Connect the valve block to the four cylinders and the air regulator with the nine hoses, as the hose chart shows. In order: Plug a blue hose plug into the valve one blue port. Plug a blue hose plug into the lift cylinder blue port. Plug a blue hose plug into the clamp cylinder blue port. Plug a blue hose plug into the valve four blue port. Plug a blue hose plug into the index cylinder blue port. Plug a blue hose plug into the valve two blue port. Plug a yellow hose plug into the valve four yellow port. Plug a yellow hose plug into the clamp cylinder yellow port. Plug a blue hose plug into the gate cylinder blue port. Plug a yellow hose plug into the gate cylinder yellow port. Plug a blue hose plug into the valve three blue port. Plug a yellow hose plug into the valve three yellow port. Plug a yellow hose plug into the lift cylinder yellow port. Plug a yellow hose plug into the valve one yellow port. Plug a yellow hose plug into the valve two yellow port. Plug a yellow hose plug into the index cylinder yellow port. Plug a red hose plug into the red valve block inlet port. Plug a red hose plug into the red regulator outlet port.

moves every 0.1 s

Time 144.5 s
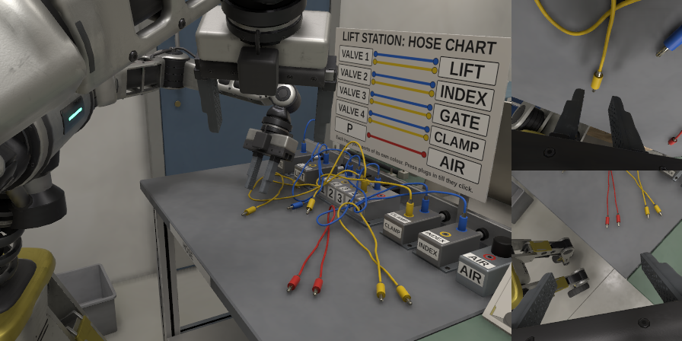C519 R505530366504585552599505484100e461513287 L502595484469587463577500436030e452534527

hold
L498500499
L497502498
L496508497500499500500
L496515496
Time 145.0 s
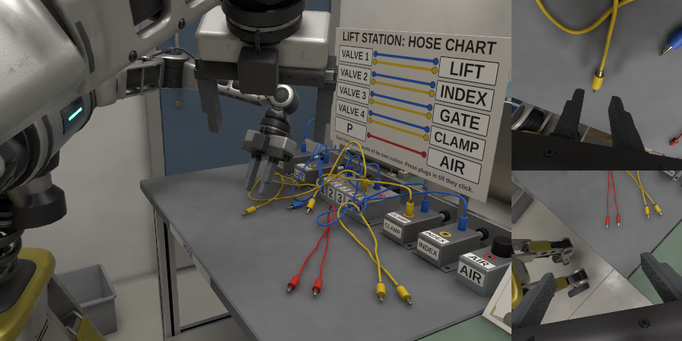C519 R505530366504585552599505484100e461513287 L501596483469588463577500437030e451534527

L496519495e500502501
L496520495
L498516497
L499512499
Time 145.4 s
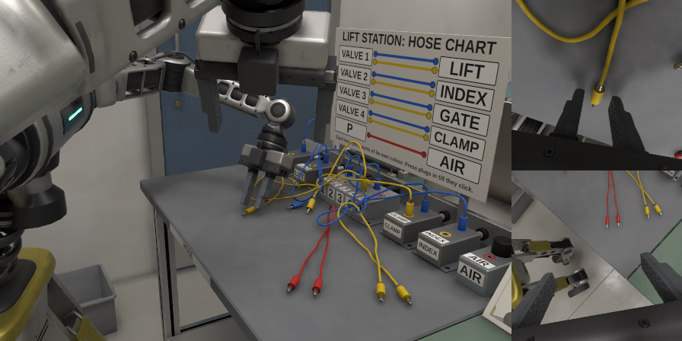C519 R505530366504585552599505484100e461513287 L500604481469587463577500437030e452536527

L500507500
hold
hold
L500499500500500500470
